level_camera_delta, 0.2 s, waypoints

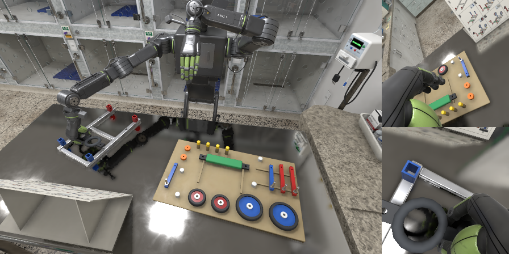R -483 691 635, 32 90 30, -55 44 -71, 0, tips 15 41 122, 23 53 124, 6 51 122, -10 43 55, -22 42 51. L -14 389 754, 0 100 0, 15 0 99, 96, tips 15 12 123, 21 -106 124, 4 -106 125, -13 -107 122, -28 -104 102. Base. Camera 725, 1 69 73, 100 -1 0

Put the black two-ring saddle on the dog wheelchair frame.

R500500502501500501500t506512496i497491496m500496498r500500500l500500500 L500500501500500500500 B500500500
